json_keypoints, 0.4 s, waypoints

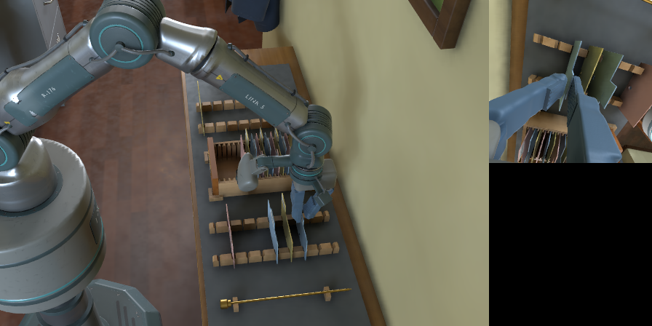R 617 -225 102, -1 0 -100, -99 13 1, 8. Base. Camera 305 -898 1041, 18 66 -73, 97 -26 1
{"arm": {"points": [618.4, -224.6, 221.6, 630.7, -226.4, 101.4, 602.9, -222.7, 101.8]}, "base": [0.0, 0.0, 0.000]}

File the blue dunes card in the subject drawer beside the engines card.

{"arm": {"points": [624.2, -225.4, 207.9, 636.8, -227.0, 87.7, 608.0, -223.5, 88.2]}}
